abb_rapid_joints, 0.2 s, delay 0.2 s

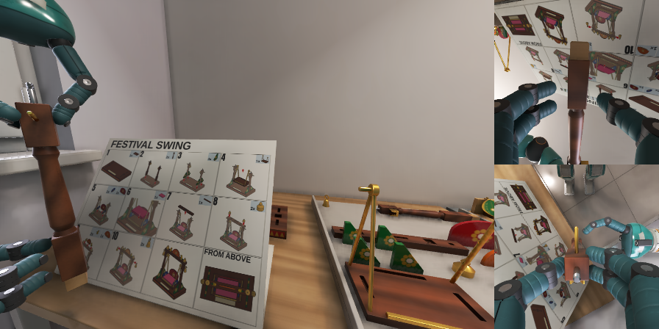R joints 118 36 -87 66 -57 99 143, 486 -40 305, -21 1 -98, -2 100 1, 18, tips 0 -18 145, 12 18 146, -12 17 146. L joints 51 42 -53 80 -23 48 -13, 482 -8 129, 0 -100 -1, 100 0 0, 43, tips 0 31 146, 12 -30 147, -12 -30 146. Torso joints 476. Base. Head -46 11. Camera 173 -67 283, 68 -70 -20, -72 -70 0
T_ROB_R: MoveAbsJ [118.2,36.2,-86.9,65.6,-56.9,98.9,143.1], vmax, fine, tool0;
T_ROB_R: g_MoveTo 17.9;
T_ROB_R: Set_thumb [0.0,-17.6,144.5];
T_ROB_R: Set_index [11.5,17.8,146.1];
T_ROB_R: Set_middle [-11.5,16.9,146.1];
T_ROB_L: MoveAbsJ [51.1,41.9,-53.2,79.8,-23.4,48.5,-13.1], vmax, fine, tool0;
T_ROB_L: g_MoveTo 43.4;
T_ROB_L: Set_thumb [0.0,30.8,145.7];
T_ROB_L: Set_index [11.5,-29.8,146.6];
T_ROB_L: Set_middle [-11.5,-29.5,146.4];
Set_torso [475.7];
Set_base [0.0,0.0,0.0];
Set_head [-45.9,11.5];

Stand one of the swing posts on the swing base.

T_ROB_R: MoveAbsJ [118.4,36.4,-86.4,65.4,-57.4,99.6,140.1], vmax, fine, tool0;
T_ROB_R: g_MoveTo 2.9;
T_ROB_R: Set_thumb [0.0,7.0,132.6];
T_ROB_R: Set_index [11.5,-2.2,138.1];
T_ROB_R: Set_middle [-11.5,-2.0,138.2];
T_ROB_L: MoveAbsJ [55.3,62.3,-56.8,95.1,-27.8,46.0,-0.4], vmax, fine, tool0;
T_ROB_L: g_MoveTo 32.6;
T_ROB_L: Set_thumb [0.0,25.8,145.7];
T_ROB_L: Set_index [11.5,-24.8,146.6];
T_ROB_L: Set_middle [-11.5,-24.5,146.4];
Set_base [-0.1,0.0,0.0];
